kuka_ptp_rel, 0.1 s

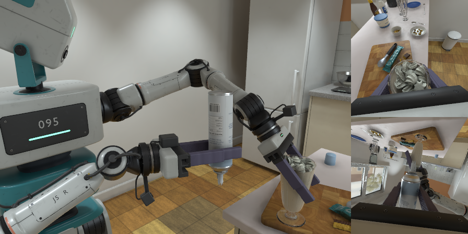R joints 65 2 -68 94 24 -28 33, 496 283 280, 42 91 -1, -91 42 -9, 53. L joints -44 114 37 97 -107 48 -127, 605 482 144, 64 18 -75, 28 -96 0, 84. Torso joints 382. Camera 856 -176 533, -73 61 -30, 65 76 -2

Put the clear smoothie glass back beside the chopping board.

R: PTP_REL {A1 -2.14, A2 -0.61, A3 0.55, A4 1.12, A5 -2.48, A6 -1.45, A7 0.55}
R: GRIP(42.7)
L: PTP_REL {A1 -0.86, A2 1.24, A3 -0.23, A4 -2.90, A5 1.09, A6 -0.16, A7 -0.07}
L: GRIP(74.1)
